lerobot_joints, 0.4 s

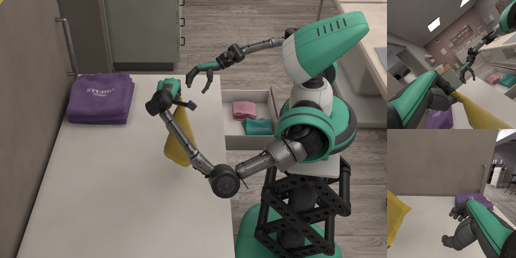R joints 56 75 -50 130 57 -38 73, 494 -129 1042, 19 63 -75, 97 -2 24, 50, tips 15 14 124, 21 79 125, 4 79 125, -13 80 121, -28 81 109. L joints 66 33 -16 88 107 -92 -38, 502 132 1184, 4 -51 -86, -7 86 -51, 0, tips 14 -39 125, 22 -51 126, 6 -50 126, -12 -47 121, -27 -49 109. Torso joints 252. Base. Camera 134 1310 2139, 19 -72 -67, -97 -26 1
{"right_j1.pos": 55.5, "right_j2.pos": 75.0, "right_j3.pos": -49.6, "right_j4.pos": 130.2, "right_j5.pos": 56.8, "right_j6.pos": -37.8, "right_j7.pos": 73.1, "right_grip.pos": 52, "right_thumb_x.pos": 15.0, "right_thumb_y.pos": 14.4, "right_thumb_z.pos": 124.3, "right_index_x.pos": 20.9, "right_index_y.pos": 79.2, "right_index_z.pos": 125.2, "right_middle_x.pos": 4.2, "right_middle_y.pos": 79.4, "right_middle_z.pos": 125.2, "right_ring_x.pos": -12.8, "right_ring_y.pos": 80.2, "right_ring_z.pos": 121.5, "right_little_x.pos": -27.9, "right_little_y.pos": 81.5, "right_little_z.pos": 109.2, "left_j1.pos": 66.0, "left_j2.pos": 33.2, "left_j3.pos": -15.8, "left_j4.pos": 88.2, "left_j5.pos": 107.0, "left_j6.pos": -92.3, "left_j7.pos": -38.3, "left_grip.pos": 0, "left_thumb_x.pos": 13.7, "left_thumb_y.pos": -39.1, "left_thumb_z.pos": 124.5, "left_index_x.pos": 21.7, "left_index_y.pos": -50.6, "left_index_z.pos": 125.8, "left_middle_x.pos": 5.8, "left_middle_y.pos": -50.3, "left_middle_z.pos": 125.7, "left_ring_x.pos": -12.4, "left_ring_y.pos": -47.2, "left_ring_z.pos": 121.5, "left_little_x.pos": -27.1, "left_little_y.pos": -48.8, "left_little_z.pos": 109.4, "t1.pos": 252.4, "forward.pos": 0.0, "left.pos": 0.0, "turn_left.pos": 0.0}

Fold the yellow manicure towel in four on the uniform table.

{"right_j1.pos": 57.7, "right_j2.pos": 70.9, "right_j3.pos": -50.8, "right_j4.pos": 125.1, "right_j5.pos": 68.7, "right_j6.pos": -37.1, "right_j7.pos": 62.0, "right_grip.pos": 52, "right_thumb_x.pos": 15.2, "right_thumb_y.pos": 13.6, "right_thumb_z.pos": 124.4, "right_index_x.pos": 20.5, "right_index_y.pos": 79.5, "right_index_z.pos": 125.7, "right_middle_x.pos": 4.3, "right_middle_y.pos": 79.3, "right_middle_z.pos": 125.1, "right_ring_x.pos": -12.8, "right_ring_y.pos": 80.3, "right_ring_z.pos": 121.5, "right_little_x.pos": -28.3, "right_little_y.pos": 81.0, "right_little_z.pos": 109.5, "left_j1.pos": 67.2, "left_j2.pos": 31.8, "left_j3.pos": -16.3, "left_j4.pos": 85.5, "left_j5.pos": 109.2, "left_j6.pos": -95.6, "left_j7.pos": -41.1, "left_grip.pos": 0, "left_thumb_x.pos": 20.5, "left_thumb_y.pos": -81.8, "left_thumb_z.pos": 99.9, "left_index_x.pos": 18.0, "left_index_y.pos": -24.7, "left_index_z.pos": 112.8, "left_middle_x.pos": 4.9, "left_middle_y.pos": -37.5, "left_middle_z.pos": 118.6, "left_ring_x.pos": -12.4, "left_ring_y.pos": -47.6, "left_ring_z.pos": 121.5, "left_little_x.pos": -27.1, "left_little_y.pos": -49.6, "left_little_z.pos": 109.4, "t1.pos": 252.4, "forward.pos": 0.1, "left.pos": 0.0, "turn_left.pos": 0.0}
